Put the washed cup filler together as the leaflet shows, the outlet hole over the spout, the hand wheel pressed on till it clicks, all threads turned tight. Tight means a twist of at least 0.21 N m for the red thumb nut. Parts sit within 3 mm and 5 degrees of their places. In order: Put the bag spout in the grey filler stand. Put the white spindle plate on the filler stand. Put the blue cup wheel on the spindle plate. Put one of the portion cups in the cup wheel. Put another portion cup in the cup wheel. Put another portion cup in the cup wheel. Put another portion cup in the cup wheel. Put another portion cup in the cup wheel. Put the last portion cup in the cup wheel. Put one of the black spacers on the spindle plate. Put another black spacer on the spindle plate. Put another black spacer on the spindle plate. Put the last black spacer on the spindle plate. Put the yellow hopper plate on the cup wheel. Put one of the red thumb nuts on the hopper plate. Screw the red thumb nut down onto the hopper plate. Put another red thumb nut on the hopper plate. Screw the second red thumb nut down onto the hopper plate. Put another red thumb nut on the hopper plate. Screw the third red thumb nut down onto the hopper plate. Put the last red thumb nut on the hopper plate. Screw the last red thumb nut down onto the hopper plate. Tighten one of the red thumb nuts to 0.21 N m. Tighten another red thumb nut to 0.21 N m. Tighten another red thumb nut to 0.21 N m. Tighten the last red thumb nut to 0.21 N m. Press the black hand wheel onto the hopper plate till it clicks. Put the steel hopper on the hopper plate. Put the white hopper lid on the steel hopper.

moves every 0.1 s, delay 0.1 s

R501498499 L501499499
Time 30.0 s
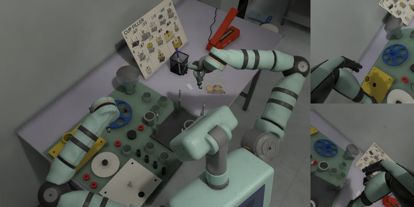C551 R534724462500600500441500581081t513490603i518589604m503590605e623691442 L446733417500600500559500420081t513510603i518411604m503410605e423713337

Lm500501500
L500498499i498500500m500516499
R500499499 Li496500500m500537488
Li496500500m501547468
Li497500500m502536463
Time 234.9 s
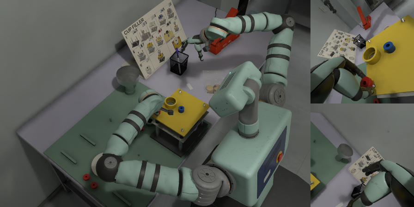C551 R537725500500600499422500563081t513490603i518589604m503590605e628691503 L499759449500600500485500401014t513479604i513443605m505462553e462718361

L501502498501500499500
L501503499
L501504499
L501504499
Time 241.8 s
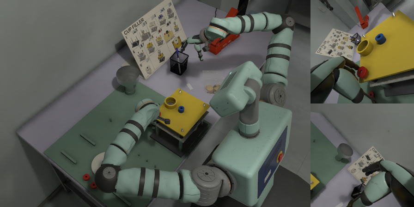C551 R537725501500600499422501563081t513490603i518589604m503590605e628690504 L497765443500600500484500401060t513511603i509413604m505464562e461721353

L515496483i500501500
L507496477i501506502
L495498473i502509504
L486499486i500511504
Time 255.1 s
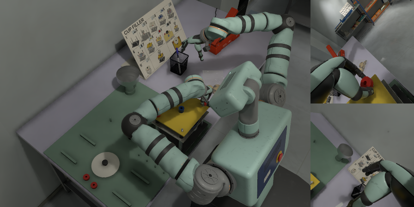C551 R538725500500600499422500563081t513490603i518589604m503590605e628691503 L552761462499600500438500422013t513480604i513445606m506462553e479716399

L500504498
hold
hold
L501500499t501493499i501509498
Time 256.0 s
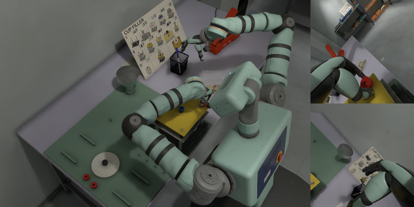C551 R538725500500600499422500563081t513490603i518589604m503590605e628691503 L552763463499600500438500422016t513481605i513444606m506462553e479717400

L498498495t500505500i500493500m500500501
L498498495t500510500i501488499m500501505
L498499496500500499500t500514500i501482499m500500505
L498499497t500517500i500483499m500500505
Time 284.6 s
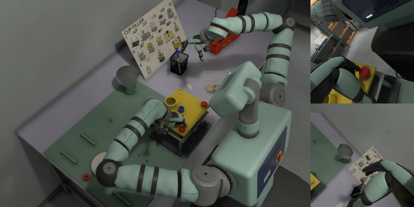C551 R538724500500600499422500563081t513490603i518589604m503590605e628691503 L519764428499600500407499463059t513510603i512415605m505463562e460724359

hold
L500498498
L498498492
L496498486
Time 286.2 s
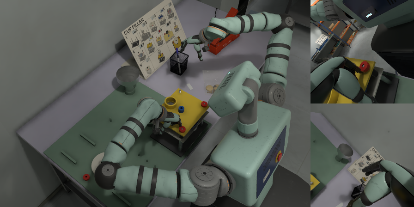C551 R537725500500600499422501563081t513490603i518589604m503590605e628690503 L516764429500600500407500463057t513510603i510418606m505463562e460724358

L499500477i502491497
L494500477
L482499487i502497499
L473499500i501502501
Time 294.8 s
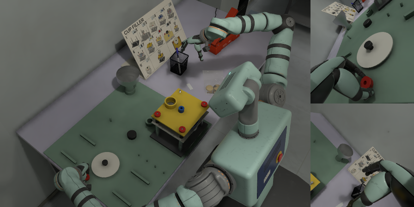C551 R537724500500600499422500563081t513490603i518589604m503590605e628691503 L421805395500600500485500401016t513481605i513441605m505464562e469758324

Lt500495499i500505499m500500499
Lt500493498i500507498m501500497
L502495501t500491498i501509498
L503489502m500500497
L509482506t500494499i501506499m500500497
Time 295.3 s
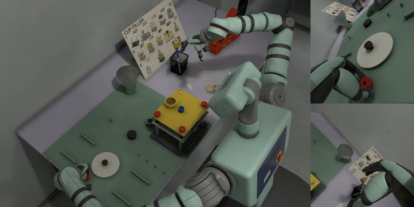C551 R537724500500600499422500563081t513490603i518589604m503590605e628691503 L421804396500600500485500401014t513480604i513443605m506463560e468757324

L518477513501501500500t500495499i500505499
L525473520501504500500m500500498
L531471526500508500500t501494499i501506499
L535471529500512500500t501492498i501507498m500499498
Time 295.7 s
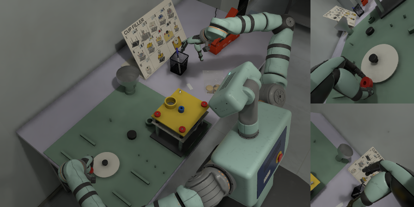C551 R537724500500600499422500563081t513490603i518589604m503590605e628691503 L428796401499600500482500402014t512480604i513443605m505463557e468754323

L537472531500514499500i501508498
L538473531500515499500t501491498i501509498m500500498
L538473531501516500500t500490498i501510497m500500498
L538474531501517499500
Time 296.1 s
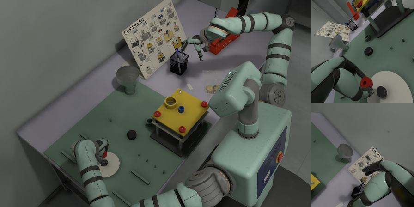C551 R537725500500600499422500563081t513490603i518589604m503590605e628691503 L443784414499600500463499407014t513479604i513443605m505463555e465750329

L538474532500516499500t501490498
L538475532500516500500
L539477531500516500500t501493499i501506499
L539477531500516499500t500495499i501504499m500500501
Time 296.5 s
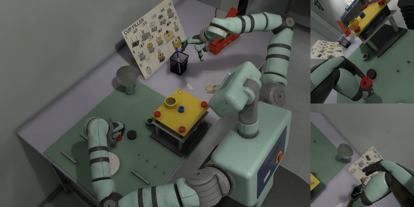C551 R537724500500600499422500563081t513490603i518589604m503590605e628691503 L460773428499600500441499419014t513479604i512444605m505463553e462747343

L539477531501516499500m500500502
L539478532501515500500
L539479532500515500500m500500502
L539480532500516500500
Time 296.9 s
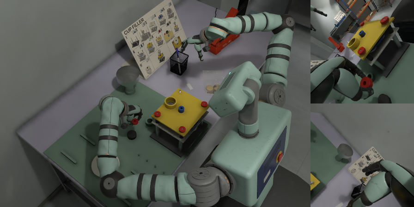C551 R537725500500600499422500563081t513490603i518589604m503590605e628691503 L477764442499600500424500435014t513480604i513443605m505463555e461743361

L540481532501516500500t501494499i501506499
L540482532501516499500t501493499i501508499
L540483532501515499500t501492498m500500499
L540485532501515500500t501491498i501509498m500500498
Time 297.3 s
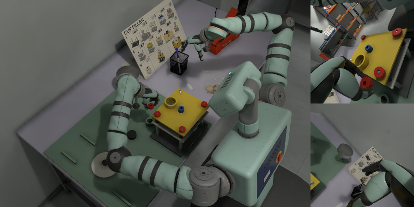C551 R537725500500600499422500563081t513490603i518589604m503590605e628691503 L494756457500600500410500456014t513479604i513443605m505463556e466737381

L540487532501515500500t501490498i501510497
L541491533501515500500m500500498
L541496533501514500500
L536502528501510500500
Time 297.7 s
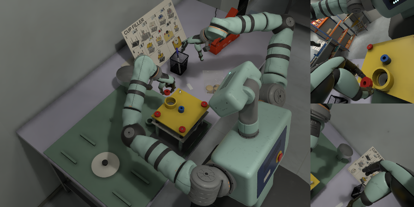C551 R538725500500600499422500563081t513490603i518589604m503590605e628691503 L512752472500600500402500478013t513479604i513444605m506463554e479731402

L528511521501505500500
L518515514501502500500
L508515506
L502511501
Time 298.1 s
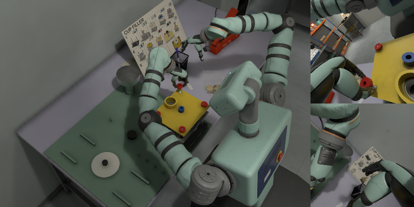C551 R538725500500600499422500563081t513490603i518589604m503590605e628691503 L525756482500600499401500489014t513479604i513444605m506463553e493731413

Lt500491498i501508498m500499499
L500499498501500501500t500494499i501505499m500499500
L500498498t500495499i500504499m500500502
Lm500501503
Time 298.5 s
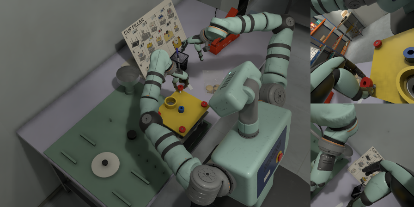C551 R537725500500600499422500563081t513490603i518589604m503590605e628691503 L526759483500600500401500489014t513479604i513444605m506462553e493733414

Lm500501503
Li501505499
L499499497
L499499496
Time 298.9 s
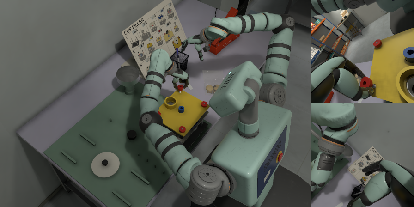C551 R538725500500600499422500563081t513490603i518589604m503590605e628691503 L526759483500600500401500489014t513480604i512443605m506463556e493733413

hold
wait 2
L501499498
L501500497500500499500
L501502497
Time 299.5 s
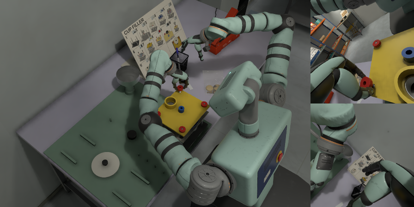C551 R538725500500600499422500563081t513490603i518589604m503590605e628691503 L526759482500600500401500489014t513479604i513443605m506463556e492733413

L501503498
L500504498
L500504498
L500503499
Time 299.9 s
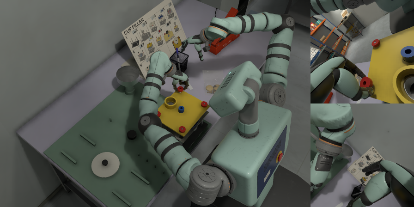C551 R538725500500600499422500563081t513490603i518589604m503590605e628691503 L526761482501600500401501489014t513479604i513443605m506463556e492735413

L501503499
L501502498
hold
L500499498t501494499i501506499
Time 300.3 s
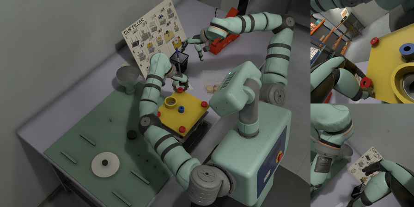C551 R538725500500600499422500563081t513490603i518589604m503590605e628691503 L526763482501600500401501489014t512480604i513443605m506463556e492736413

Lt501493499
Lt501494499
L502500499t500497500i500502500
L503500501t500501500i500499500
Lt500501500i500498500
L500500500t500501500i500497500
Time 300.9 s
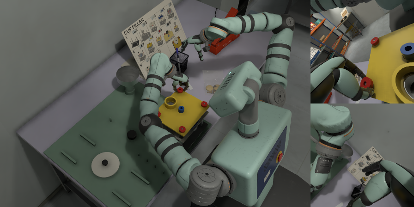C551 R537724500500600499422500563081t513490603i518589604m503590605e628691503 L526763483501600500401501489016t513482605i513443605m506463556e493736413

L498499499t499501500i500497500
L497499498t499503500i500495500
L497498497t499509500i499490500m500500503
L497498497t500514500i500485500m500500504
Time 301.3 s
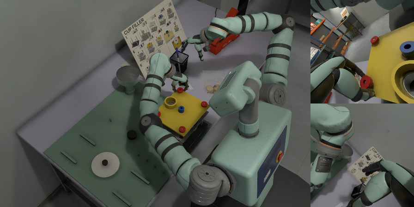C551 R538725500500600499422500563081t513490603i518589604m503590605e628691503 L525763483501600500401501489021t513484605i513439605m506463556e493736413

L497498498t500517500i500483500m500500505
L497499498t500518499i500483500
L497499498t500515498i500485498
L497498498500500501500
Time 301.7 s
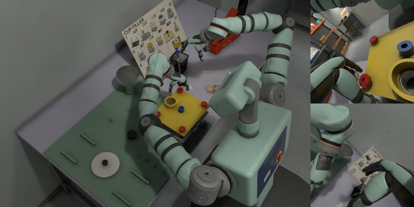C551 R538725500500600499422500563081t513490603i518589604m503590605e628691503 L524763483501600500401501489051t512504605i513418605m506463561e492736413

L497498498m500500501
L497499498
L497499498
L497498498
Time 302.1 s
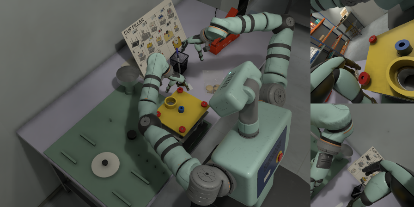C551 R538725500500600499422500563081t513490603i518589604m503590605e628691503 L522763483500600500401500489060t512510603i513411604m506463562e492735413

L497498497
L497498497
L497499498
L497499498
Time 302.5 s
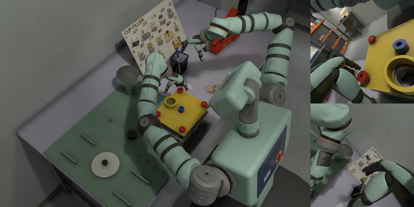C551 R538725500500600499422500563081t513490603i518589604m503590605e628691503 L521763482500600500401500489060t512510603i513411604m505463562e491735412

L494498496
L490498494
L490499489
L490499485
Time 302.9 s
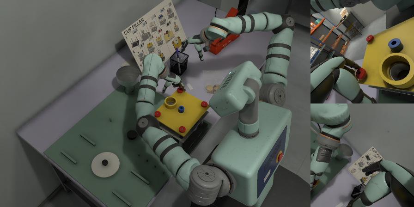C551 R538725500500600499422500563081t513490603i518589604m503590605e628691503 L518763481500600500401500489061t512510603i513409603m505463562e490735411

L483498489
L475499497i500504502
L482499506i499506502
L498499513i497507502
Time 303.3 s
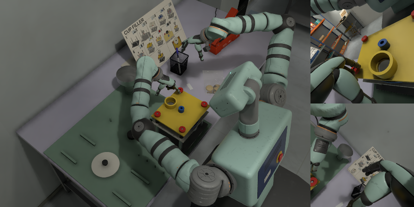C551 R538724500500600499422500563081t513490603i518589604m503590605e628691503 L510763478500600500401500489062t512510603i516408603m505463562e486736408

L507499516i497504501
L511498516i497498499
L519497509i497493497
L527497500i497489496
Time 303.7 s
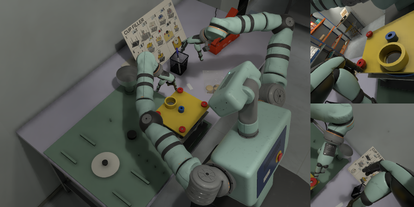C551 R537725501500600499422500563081t513490603i518589604m503590605e628691503 L512764485500600499401500489055t512510603i513422607m505463562e494733414

L520498490i499485495
L505498482i502484495
L495499479i503489496
L491499481i504494498
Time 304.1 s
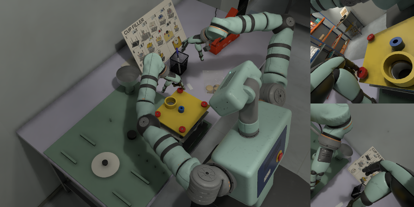C551 R538724500500600499422500563081t513490603i518589604m503590605e628691503 L518763481499600500401499488062t512510603i509408602m506463562e491735412

L482499489i504498500
L475499498i503500500
L484499506i501503501
L499499513i499506503
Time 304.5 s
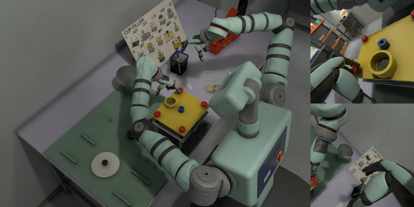C551 R538724500500600499422500563081t513490603i518589604m503590605e628691503 L510763478500600500401500489064t512510603i518403601m506463562e486736408

L506499516i494506503
L510499518i489506502
L518500514i484505501
L527501508i479502500
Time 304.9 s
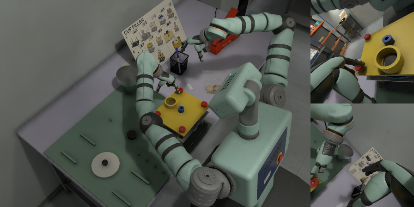C551 R537724499500600500422500562081t513490603i518589604m503590605e628691503 L512763482501600500400501492059t512510603i530414605m506463562e494733414

L522502501i477497498
L507503495i475494496
L495502488i485501498
L490499483
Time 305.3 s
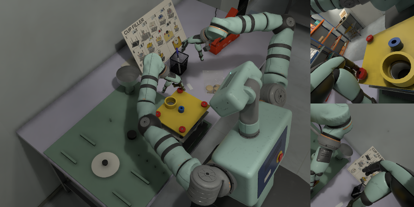C551 R538725501500600499422500563081t513490603i518589604m503590605e628691503 L518764482500600500400500491061t512510603i508411603m506463562e491736412

L481499486i495503500
L473499494i496506502
L480498506i497512504
L495498516i494516505
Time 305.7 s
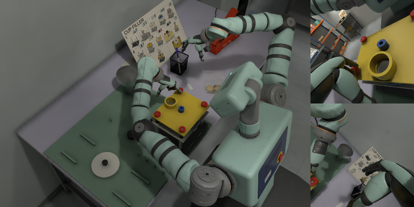C551 R538724499500600500422500563081t513490603i518589604m503590605e628690503 L511764477500600501400500491065t512510603i513403601m506463562e486737408

L505501520i492512503
L510500519
L519497509i498496499
L527497498i502493498
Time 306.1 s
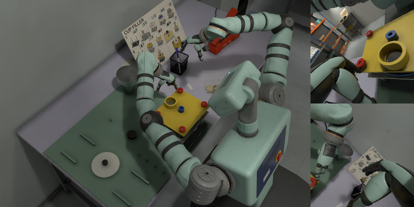C551 R537725501500600499422501563081t513490603i518589604m503590605e628691503 L513764486500600499401500489057t512510603i509419606m506463562e494733414

L517498489i503493498
L501499483i504493498
L492499482
L490500483
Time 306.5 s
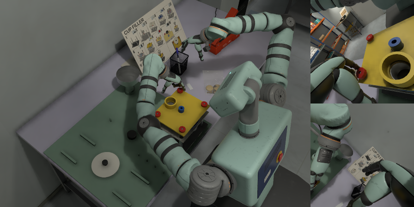C551 R538724500500600499422500562081t513490603i518589604m503590605e628691503 L518764481499600500401499489062t512510603i512409603m506463562e491736412

L483499489
L475499497i501505502
L482499506
L497499513i498507502
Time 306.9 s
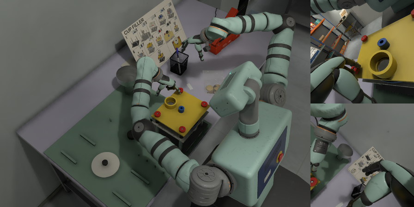C551 R538724500500600499422500563081t513490603i518589604m503590605e628691503 L510764478500600500401500489062t512510603i516408603m506463562e486737408

L506499519i498504501
L511498522i497499499
L520498510i497495498
L530498495i496493498
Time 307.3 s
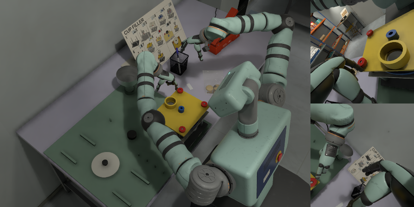C551 R537725500500600499422500563081t513490603i518589604m503590605e628691503 L513764486500600499401500489057t512510603i514418605m506463562e496732415

L522498489i498496499
L508498492i500498500
Li501498500
hold
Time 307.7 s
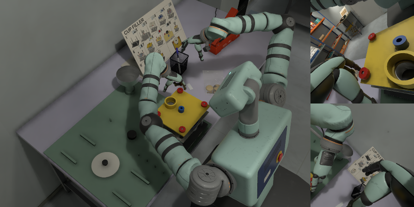C551 R538724500500600499422500563081t513490603i518589604m503590605e628691503 L520764484499600500401500489060t512510603i512413604m506463562e493736413

Li501498500
hold
hold
L496498492
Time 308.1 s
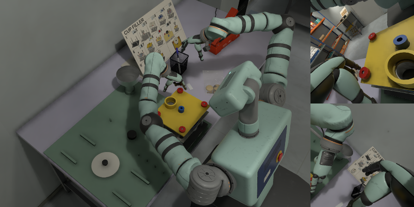C551 R538725500500600499422500563081t513490603i518589604m503590605e628691503 L520764484500600500401500489061t512510603i513411604m506463562e493736414

L491498486e487501490
L490498484
L489498484
L481499490500500499500
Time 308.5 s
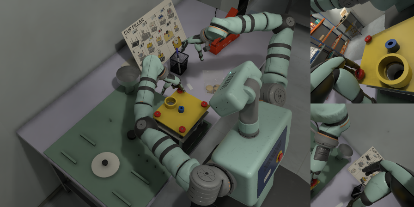C551 R538724500500600499422500563081t513490603i518589604m503590605e628690503 L517764479500600500401500489062t512510603i512408603m506463562e488736410

L475499498i500504502
L485499508i499506502
L500499515
L508499517i497503501
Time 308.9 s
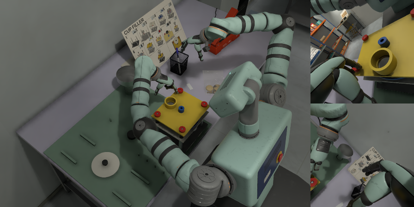C551 R537724500500600500422500563081t513490603i518589604m503590605e628690503 L510764480501600500401501490059t512510603i517414605m506463562e487735409

L512499515i497497499
L521498508i496493498
L528498499i496488496
L519498488i499484495
